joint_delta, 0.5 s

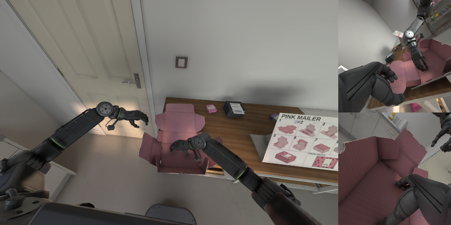R joints 29 25 -56 89 63 -56 -43, 430 -10 873, 1 3 -100, 12 99 3, 81, tips 13 -11 102, 18 89 104, 3 90 105, -11 90 102, -24 88 85. L joints 28 56 -34 100 100 -56 -52, 488 210 1037, 9 -26 -96, -36 89 -27, 37, tips 13 -15 105, 18 -64 105, 3 -65 105, -11 -66 102, -23 -67 92. Torso joints 868. Base. Head 7 46. Camera 130 12 1539, 68 9 -72, 13 -99 0

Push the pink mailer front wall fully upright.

R499496497488501502493492t498505501i500500500m501492502r500500500 L539359424405398525497501t500501500i500499500m500500500r500500500l500500500 B500500500
